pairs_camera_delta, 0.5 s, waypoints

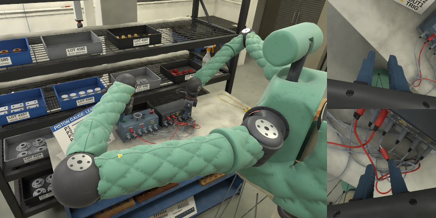R 141 32 1477, -16 81 57, 25 -53 81, 24. L -204 55 1088, -26 74 62, 45 -48 75, 23. Camera 957, 3 -84 -55

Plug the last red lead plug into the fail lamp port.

R: position x=+10 y=+24 z=+27 rotation rx=-0.5 ry=-11.1 rz=-11.6 | L: position x=+0 y=-1 z=+1 rotation rx=-0.3 ry=-0.1 rz=+0.0
